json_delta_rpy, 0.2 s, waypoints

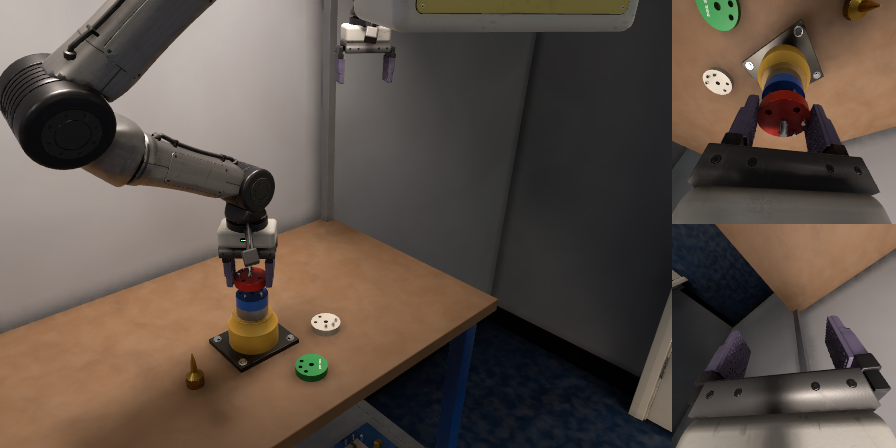R 460 18 438, 0 0 -100, 0 100 0, 94. L 170 300 148, 0 0 -100, 23 97 0, 57. Base. Camera -655 354 647, 87 -22 -43, -24 -97 2

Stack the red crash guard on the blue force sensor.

{"left": {"position": {"x": 0.0, "y": 0.0, "z": -4.9}, "grip": 0.49}, "base": {"forward": -0.1, "left": 0.2, "turn_left": 0.0}}
